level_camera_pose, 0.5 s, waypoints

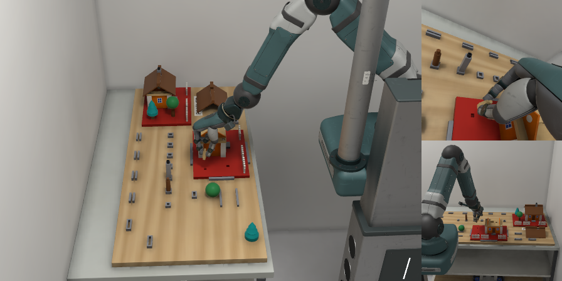R -25 1021 1335, -6 99 -13, -89 1 46, 1, tips 16 34 125, 16 56 126, 7 44 69. Base. Camera 1118, 0 59 81, 100 1 0
R494755584494599487411501546001t500500500i500500500m500500500 B500500500

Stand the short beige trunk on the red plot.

R495760585496599486412503548000t500503499i501496499m500500501
